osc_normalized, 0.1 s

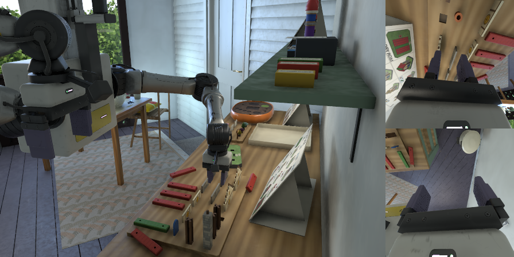R 312 -413 501, 0 0 -100, 0 -100 0, 94. L 480 121 153, -1 1 -100, -100 6 1, 36. Base. Camera 664 -821 690, -26 91 -34, 96 27 -2

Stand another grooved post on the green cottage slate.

[0.000, 0.000, 0.000, 0.000, 0.000, 0.000, -1.00, 0.028, -0.139, -0.005, -0.002, -0.011, -0.018, 0.23, 0.000, 0.000, 0.000]
